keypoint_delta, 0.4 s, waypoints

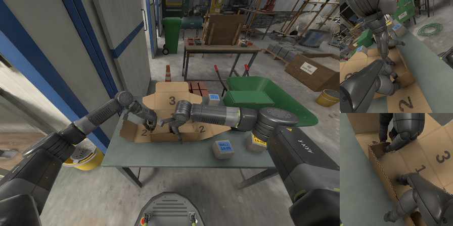R 35 561 341, 18 92 -35, -41 39 82, 96, tips 16 -11 123, 21 106 124, 4 102 125, -12 107 122, -28 103 103. L -106 529 372, 1 99 -14, -100 0 -7, 0, tips 15 -38 124, 17 -54 125, 6 -45 63, -10 -43 56, -22 -42 51. Base. Head 0 45. Camera 599, 0 73 68, 100 0 0

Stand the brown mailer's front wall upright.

R501514499502490494503500489t500504501i500500500m503517498r500500500l500501500 L500477507486500499512500500t500513500i498487500m500501504r500502504l501501504 B500500500 E500495
